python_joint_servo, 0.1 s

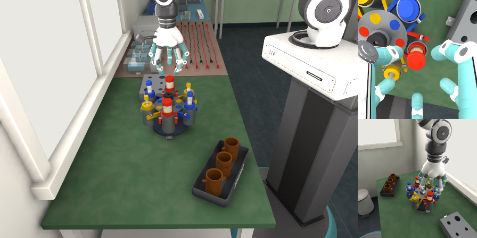R joints 32 23 116 0 41 115, 460 -248 211, 1 -1 -100, -84 -55 0, 72, tips 0 -44 147, 42 -13 146, 26 35 146, -26 35 146, -42 -14 146. Torso joints 765. Base. Camera 730 601 615, -27 -76 -59, -94 35 -3
arm.servo_j([0.554, 0.396, 2.028, -0.003, 0.707, 2.012])
arm.gripper.move(0.072)
arm.move_thumb(0.000, -0.044, 0.147)
arm.move_index(0.042, -0.013, 0.146)
arm.move_middle(0.026, 0.035, 0.146)
arm.move_ring(-0.026, 0.035, 0.146)
arm.move_little(-0.042, -0.014, 0.146)
torso.move(0.765)
base.move(0.000, 0.000, 0.000)

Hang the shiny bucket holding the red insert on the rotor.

arm.servo_j([0.557, 0.270, 2.076, -0.003, 0.789, 2.009])
arm.gripper.move(0.092)
arm.move_thumb(0.000, -0.055, 0.147)
arm.move_index(0.053, -0.017, 0.146)
arm.move_middle(0.033, 0.044, 0.146)
arm.move_ring(-0.033, 0.045, 0.146)
arm.move_little(-0.053, -0.017, 0.146)
